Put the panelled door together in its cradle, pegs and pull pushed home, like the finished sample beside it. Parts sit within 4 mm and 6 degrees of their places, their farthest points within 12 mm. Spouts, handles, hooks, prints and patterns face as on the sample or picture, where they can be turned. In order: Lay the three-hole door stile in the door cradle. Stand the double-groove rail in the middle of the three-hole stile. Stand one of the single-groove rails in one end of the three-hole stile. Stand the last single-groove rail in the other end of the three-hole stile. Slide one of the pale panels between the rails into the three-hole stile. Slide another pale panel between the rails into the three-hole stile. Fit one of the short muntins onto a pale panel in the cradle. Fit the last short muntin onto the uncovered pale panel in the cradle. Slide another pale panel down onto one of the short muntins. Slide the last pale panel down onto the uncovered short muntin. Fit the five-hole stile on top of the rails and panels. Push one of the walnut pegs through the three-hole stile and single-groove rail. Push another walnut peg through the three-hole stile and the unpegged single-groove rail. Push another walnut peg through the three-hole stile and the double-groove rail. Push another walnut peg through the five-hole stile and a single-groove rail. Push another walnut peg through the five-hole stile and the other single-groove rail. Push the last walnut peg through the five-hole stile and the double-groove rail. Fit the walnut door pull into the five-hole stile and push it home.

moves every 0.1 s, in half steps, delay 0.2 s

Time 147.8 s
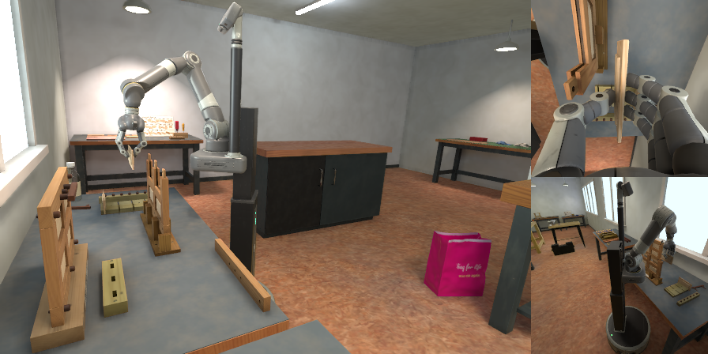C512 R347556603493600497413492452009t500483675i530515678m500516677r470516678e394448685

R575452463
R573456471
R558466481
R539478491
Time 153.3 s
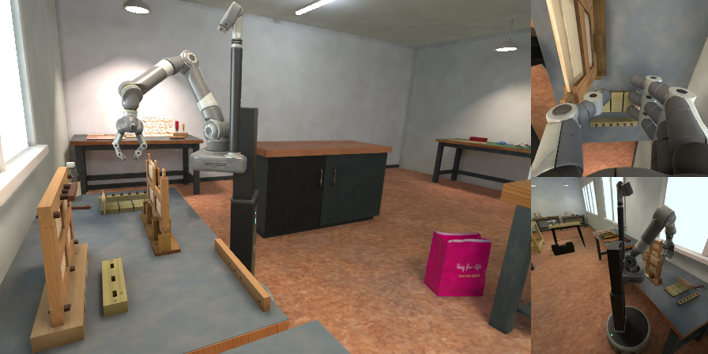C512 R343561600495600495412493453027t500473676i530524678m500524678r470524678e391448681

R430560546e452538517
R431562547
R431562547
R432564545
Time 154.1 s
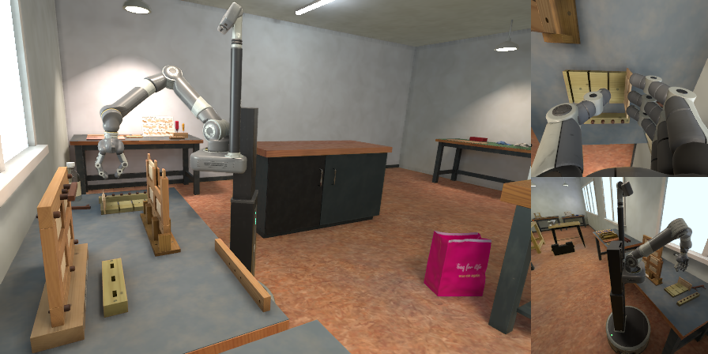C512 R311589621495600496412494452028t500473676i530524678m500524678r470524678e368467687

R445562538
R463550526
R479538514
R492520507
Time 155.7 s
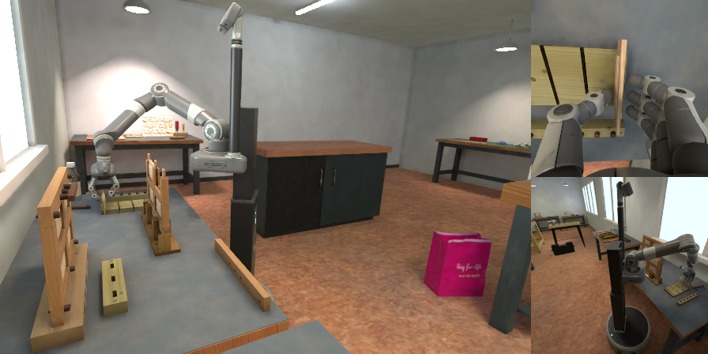C512 R295620632494600497413494452023t500476676i530522678m500522678r470522678e353490690

Rt500505500i500495500m500495500r500496500
Rt500505500i500495500m500495500r500496500
Rt500499500i500499500m500500499r500496500
Rt500499500m500501500r500496501
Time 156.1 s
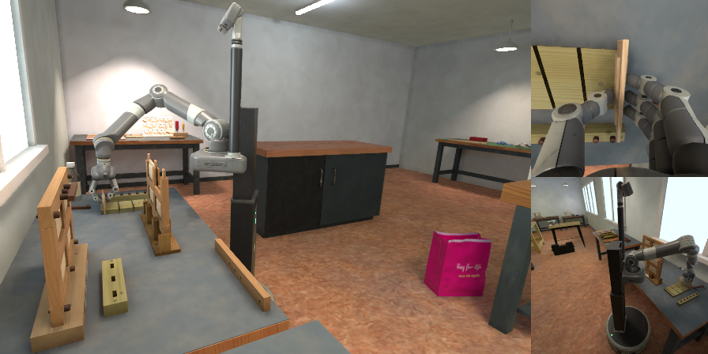C512 R294622632494600497413493452013t500481676i530517678m500517678r470518678e352491689

Rt500505498i500497499m500497499r500499499
Rt500514495i500493498m500492498r500496498
Rt500521491i500489496m500489496r500493496
R500498500t500522490i500489496m500488496r500490496
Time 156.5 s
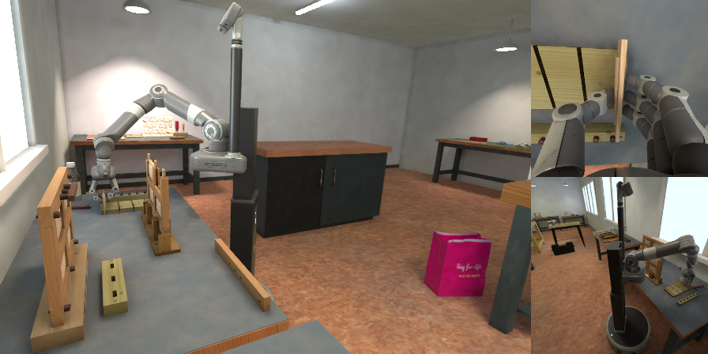C512 R294622632494600497413493452012t500480676i530516678m500516678r470515678e352491690

R500486500
R500472500i500489496
R502466501
R501462498
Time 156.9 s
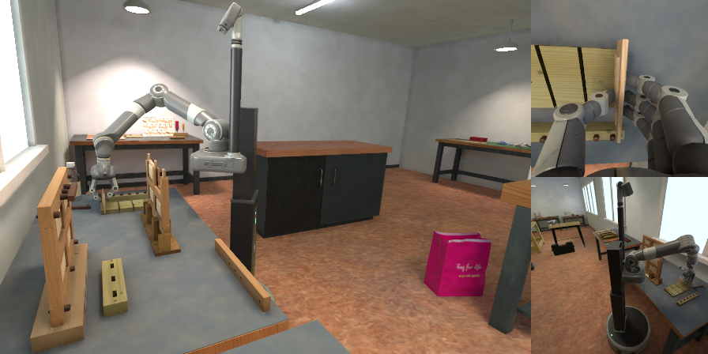C512 R294620632494600497413493452009t500483676i530515678m500515678r470515678e352491690

R502456496
R508450493
R527448476e521468500
R545450459
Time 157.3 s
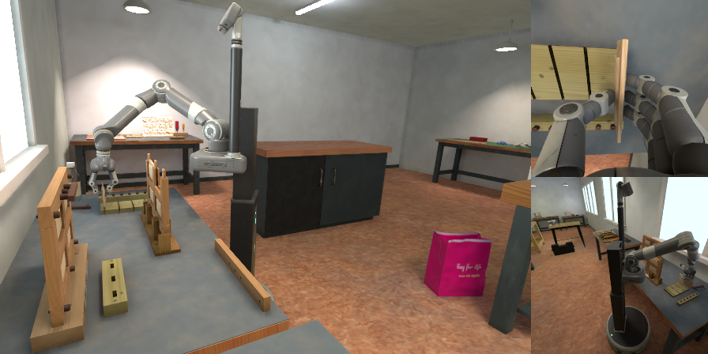C512 R295611632494600497413493452009t500483676i530515678m500515678r470515678e356485690

R557452445
R565452435
R569450435
R568448437
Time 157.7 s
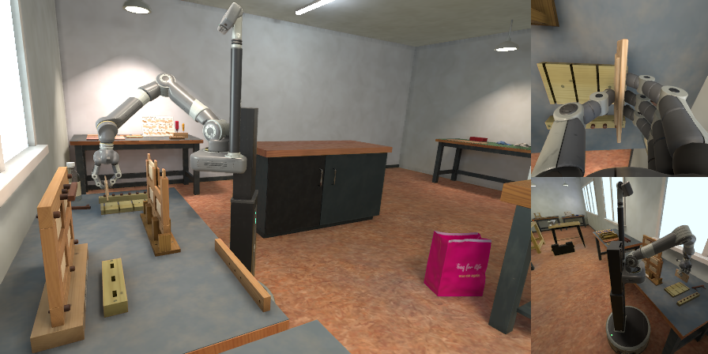C512 R304601623493600497413493452009t500483676i530515678m500515678r470515678e361476688

R569448435e525464475
R568450434
R567450436
R569450435
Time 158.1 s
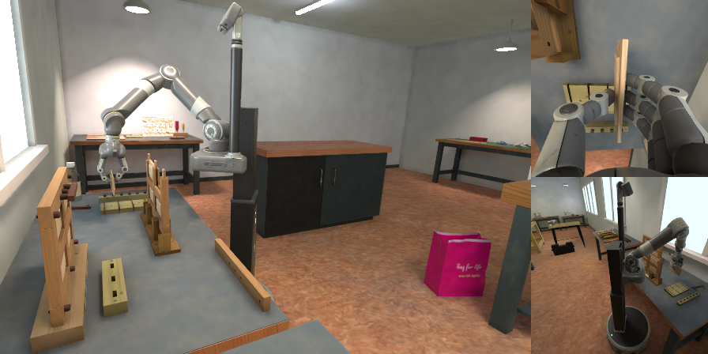C512 R321589607493600497413493452009t500483676i530515678m500515678r470515678e367466681

R569450435
R569450435
R568450437e524478472
R568452437e521482473
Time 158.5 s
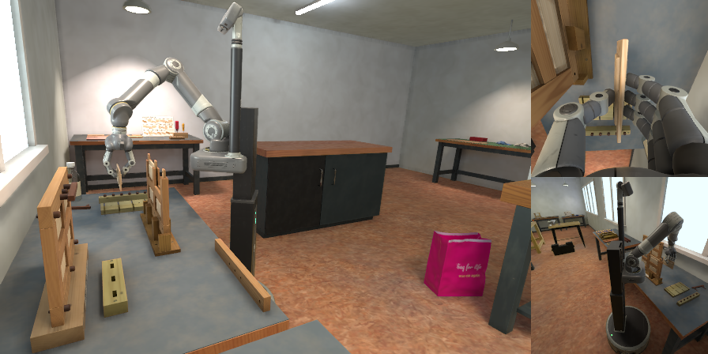C512 R336577592493600497413493452009t500483676i530515678m500515678r470515678e374458673

R568452437e522482469
R569450435e523482467
R569450435
R570450438
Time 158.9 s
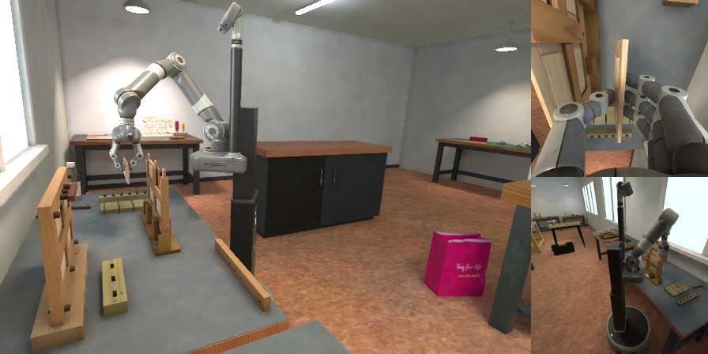C512 R352566578493600497413493452009t500483676i530515678m500515678r470515678e380453666

R571452441
R572450439
R574450443t500520491m500487495e520490468
R576450448e521492470
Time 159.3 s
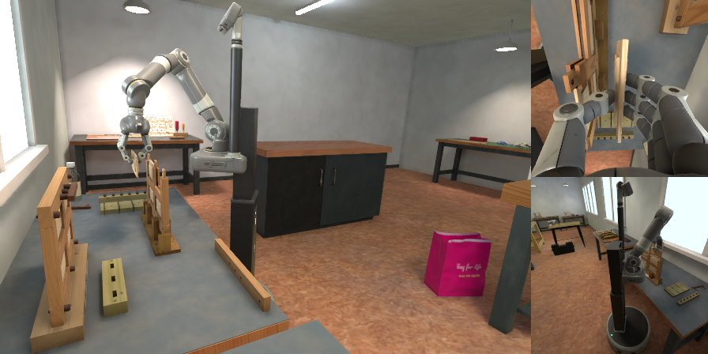C512 R368555564494600497413493452009t500483676i530515678m500515678r470515678e386450658

R578454456e524490472
R575458466e528490479
R562466479e523490487
R544478490e516492495
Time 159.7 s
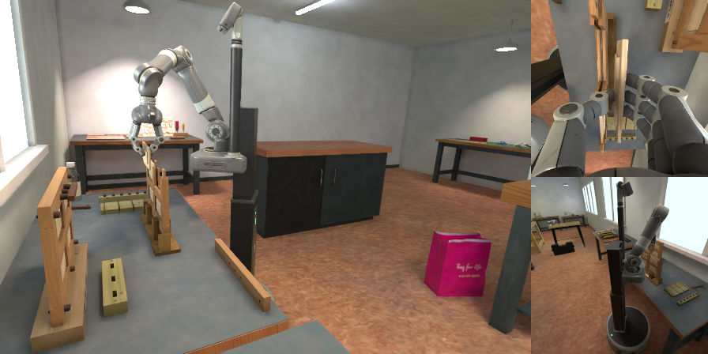C512 R385545553494600497413493452009t500483676i530515678m500515678r470515678e391447650

R521488495
hold
hold
R499500502
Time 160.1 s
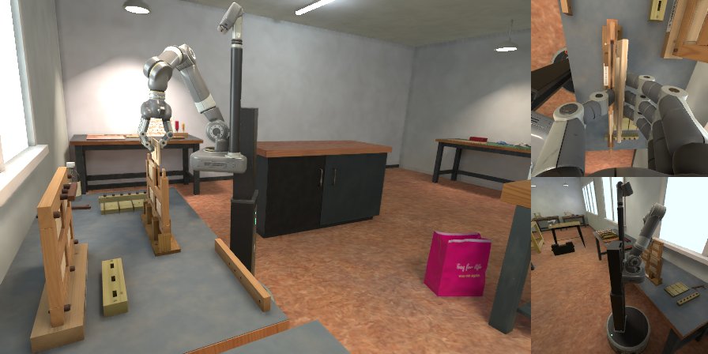C512 R393540551494600497413493452009t500483676i530515678m500515678r470515678e395446648

hold
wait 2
R502500501
hold
hold
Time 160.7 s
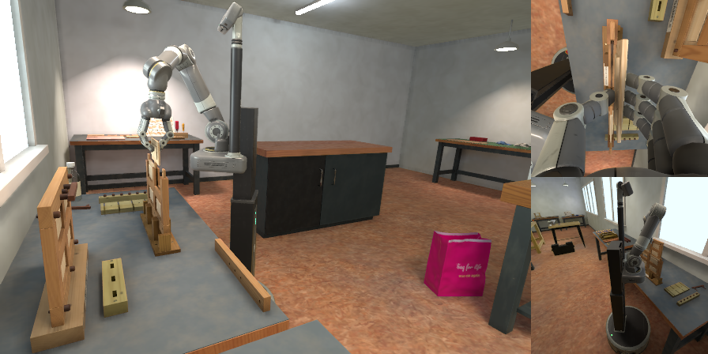C512 R393540551494600497413493452009t500483676i530515678m500515678r470515678e395446648

hold
R508506507497502501500
R518512510496502503500
R518516510
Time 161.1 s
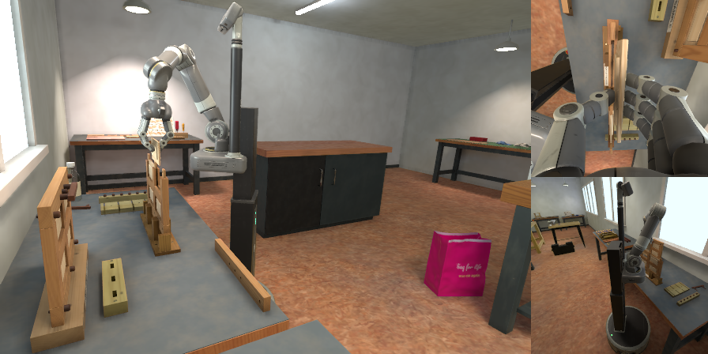C512 R393541551494600497413493452009t500483676i530515678m500515678r470515678e395446648

R507518504
R500522500
R498524499
R502524501
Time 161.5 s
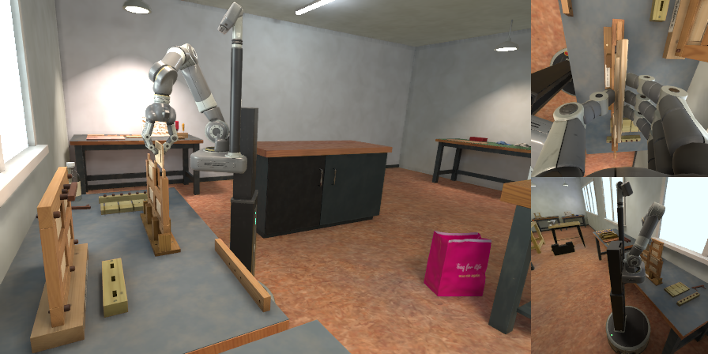C512 R396544552493600496412491453009t500483676i530515678m500515678r470515678e397445649

R502524501
R499522502
R499520502
R500518500
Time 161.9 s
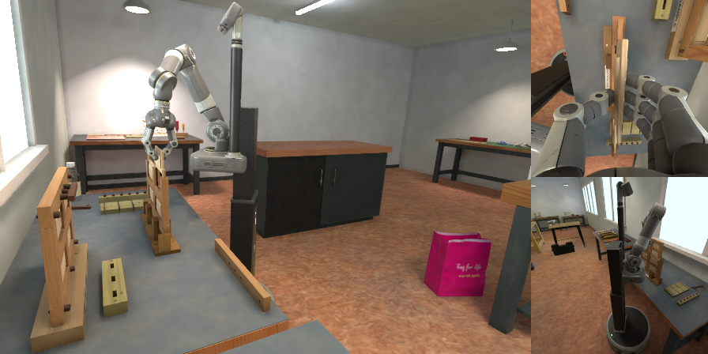C512 R396550552493600496412491453009t500483676i530515678m500515678r470515678e395446648

R500516500e490506497
R500510500e493504501
Rt500519492m500487494e497500501
hold
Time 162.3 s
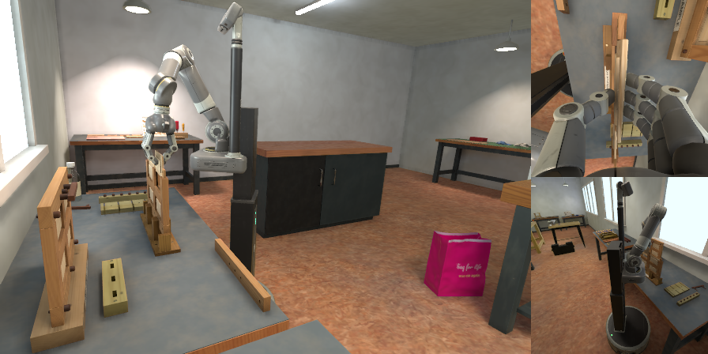C512 R396554552493600496412492453009t500483676i530515678m500515678r470515678e393447646

hold
R500522500
R499546502
R500558500
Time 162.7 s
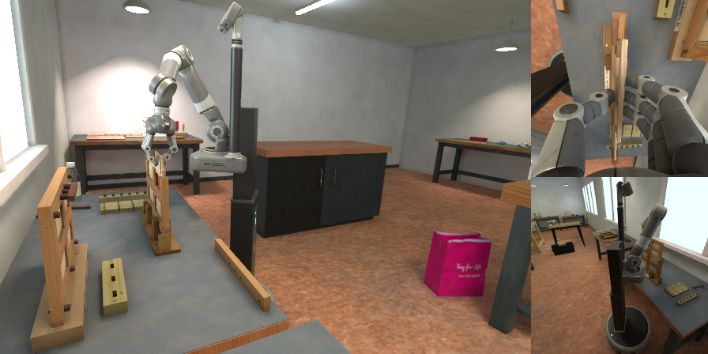C512 R396554552493600495412491453009t500483676i530515678m500515678r470515678e393447646

R500556500e476518480
R501544503e480516487
R501528503e489510492
R500518500e492504493
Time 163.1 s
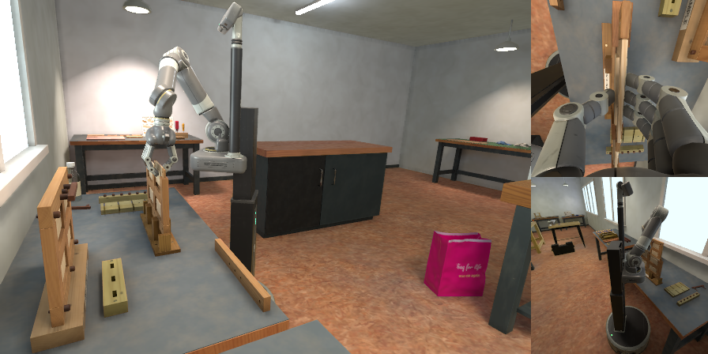C512 R396566552493600496412492453009t500483676i530515678m500515678r470515678e388451641

R500514500
R500508500498500499500
hold
hold
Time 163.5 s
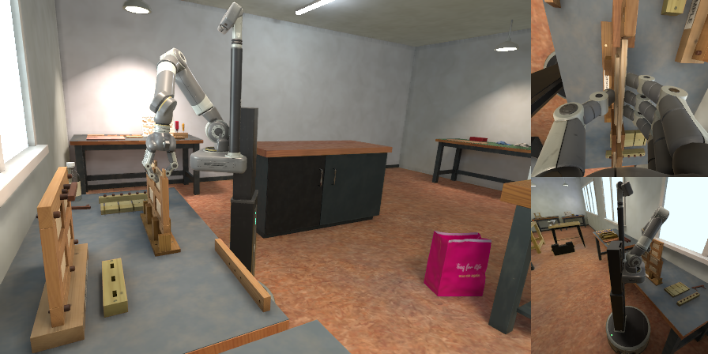C512 R396571552493600496412492453009t500483676i530515678m500515678r470515678e386452639

hold
Rt500514494i500491496m500490496r500492497
R500500500t500505498i500497499m500497499r500497499
R500498500t500499500i500501500m500501500r500501500
R500494500t500498500i500502500m500502500r500502500
R500474500t500497500i500503500m500503500r500504500
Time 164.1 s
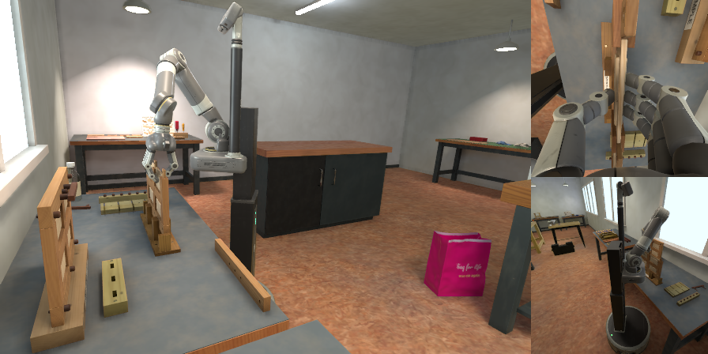C512 R396571552493600495412492453010t500482676i530515678m500515678r470515678e386452640

R499452502t500501500i500500499m500500499r500500499
R501434503t500496500i500505500m500505500r500505500
R502428501t500490500i500512500m500511500r500510500
R508442502t500489500m500511501r500511501e523486521
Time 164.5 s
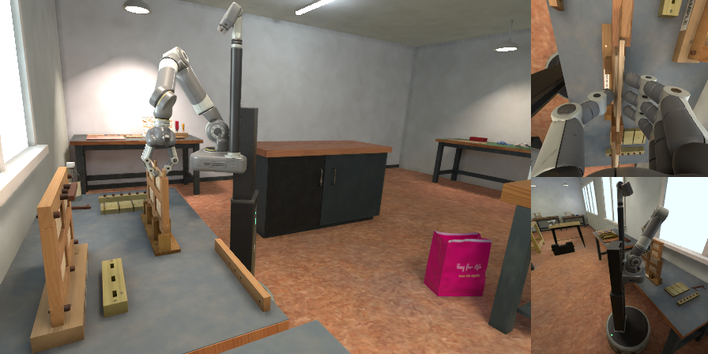C512 R396564553493600495412491453014t500480676i530517678m500517677r470518677e389450642

R520462504e518490512
R544486508m500504500e520490502
R570504506e521492491
R584522496e516500470
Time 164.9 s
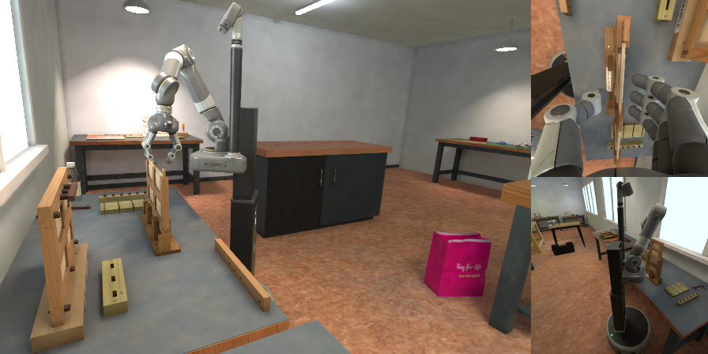C512 R399553553493600495412491453035t500470676i530528678m500528678r470528678e395446648

R589534482503500499500e503510449
R583540468e485524431
R577544458e484532421
R572548451499500497500
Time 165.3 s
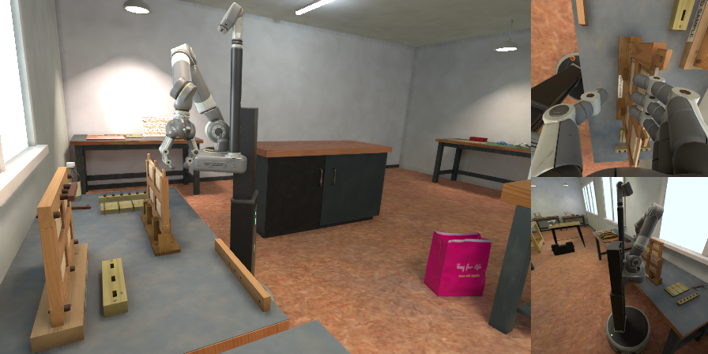C512 R418558551493600496412492453037t500469676i530529678m500529678r470529678e398446641

R569550444
R566554440
R565556440
R563554439499500497500
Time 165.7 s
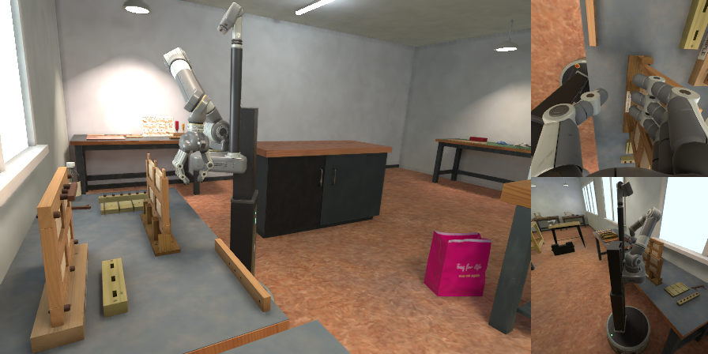C512 R434569540494600497412493453037t500469676i530529678m500529678r470529678e396454622

R561554438e518558416
R559556437e525560420
R558556438e534560425
R560554439e537560431
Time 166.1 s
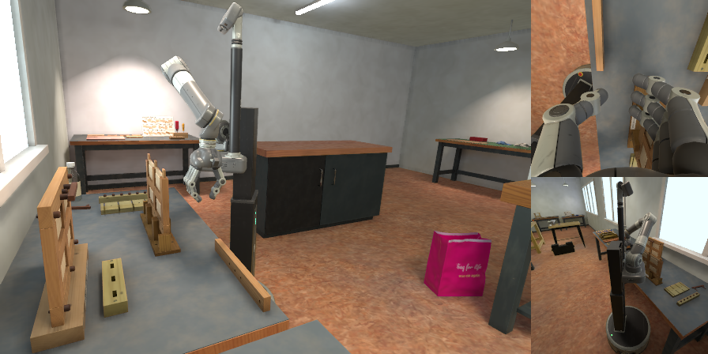C512 R448582526495600498412494453037t500469676i530529678m500529678r470529678e400466601

R558556438498500499500
R558556438
R559556437
R559556437
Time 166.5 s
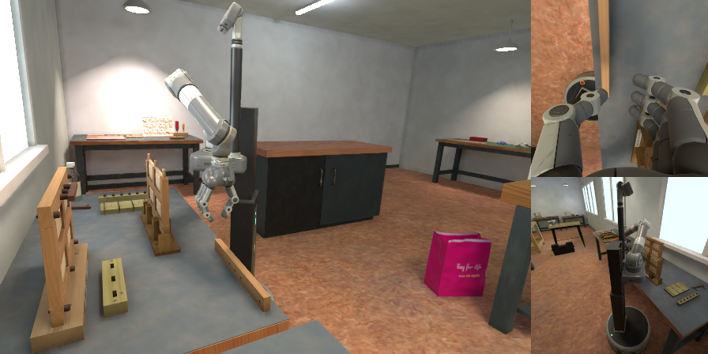C512 R462595512495600498412495453037t500469676i530529678m500529678r470529678e409480585

R558556436499500497500
R553554440
R548552444
R535546460
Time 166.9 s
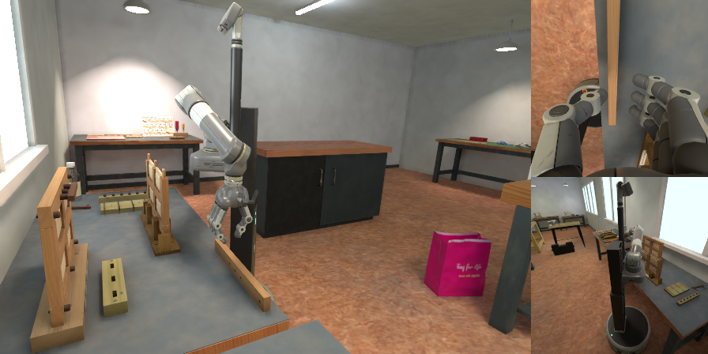C512 R475608498495600499412496453037t500469676i530529678m500529678r470529678e423497573

R519538478
R504520489
hold
R498498499
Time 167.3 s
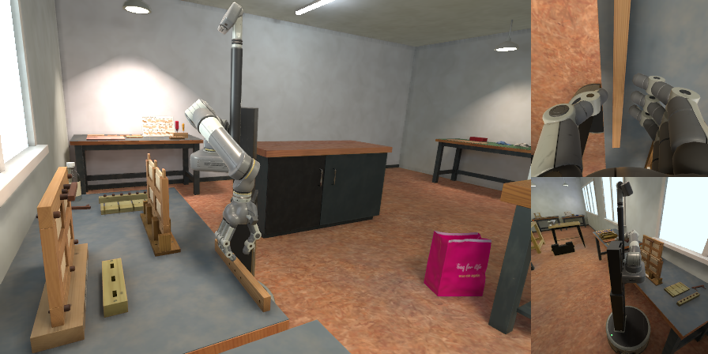C512 R483618491496600499412496453037t500469676i530529678m500529678r470529678e434510568

hold
R500500500
R502514501
R503532499498498499500
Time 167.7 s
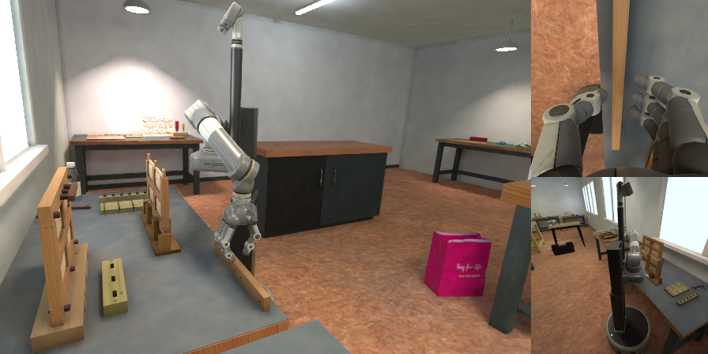C512 R482618491496600498412495453037t500469676i530529678m500529678r470529678e434511568

R503542499e496528495
R500540500t500504500i500497500m500497500r500496500
R499536502t500505500i500495500m500495500r500495500
R500532500t500505500i500495500r500495500
